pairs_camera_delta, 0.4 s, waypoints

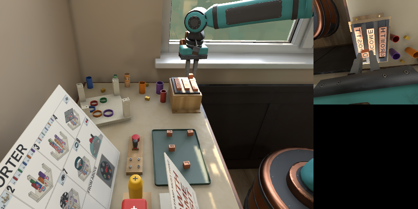R 148 -137 979, -3 83 56, -99 7 -15, 19. Camera 572, 3 -83 -56

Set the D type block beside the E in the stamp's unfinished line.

position x=+11 y=-9 z=+39 rotation rx=+0.3 ry=+5.0 rz=+3.4 grip=-19
